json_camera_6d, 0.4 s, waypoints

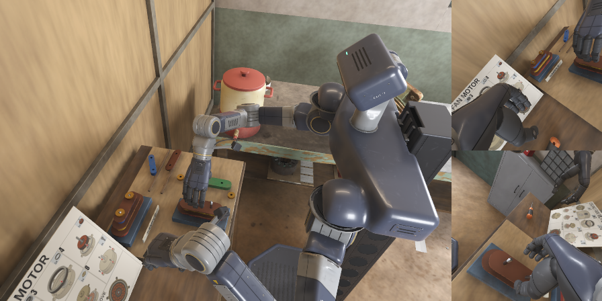R -76 151 971, -5 72 70, -19 68 -71, 53, tips 15 13 124, 21 81 126, 4 81 126, -12 81 122, -28 83 109. L -131 272 719, -3 72 69, 86 38 -35, 40, tips 15 -19 124, 21 -74 126, 4 -74 126, -12 -75 122, -27 -76 110. Base. Camera 912, 4 -72 -69
{"right": {"position": [-0.076, 0.151, 0.971], "rotation": [0.980, 0.171, -0.103, -0.193, 0.678, -0.710], "gripper": 0.053, "thumb": [0.015, 0.013, 0.124], "index": [0.021, 0.081, 0.126], "middle": [0.004, 0.081, 0.126], "ring": [-0.012, 0.081, 0.122], "little": [-0.028, 0.083, 0.109]}, "left": {"position": [-0.131, 0.272, 0.719], "rotation": [0.517, -0.579, 0.630, 0.855, 0.378, -0.355], "gripper": 0.040, "thumb": [0.015, -0.019, 0.124], "index": [0.021, -0.074, 0.126], "middle": [0.004, -0.074, 0.126], "ring": [-0.012, -0.075, 0.122], "little": [-0.027, -0.076, 0.110]}, "base": [0.000, 0.000, 0.000]}

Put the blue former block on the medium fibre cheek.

{"right": {"position": [-0.076, 0.143, 0.961], "rotation": [0.980, 0.170, -0.104, -0.193, 0.678, -0.709], "gripper": 0.053, "thumb": [0.015, 0.013, 0.124], "index": [0.021, 0.081, 0.126], "middle": [0.004, 0.081, 0.126], "ring": [-0.012, 0.081, 0.122], "little": [-0.028, 0.083, 0.109]}, "left": {"position": [-0.131, 0.272, 0.719], "rotation": [0.518, -0.579, 0.630, 0.855, 0.378, -0.355], "gripper": 0.040, "thumb": [0.016, -0.019, 0.124], "index": [0.021, -0.074, 0.126], "middle": [0.004, -0.074, 0.126], "ring": [-0.012, -0.075, 0.122], "little": [-0.027, -0.076, 0.110]}, "base": [0.000, 0.000, 0.000]}
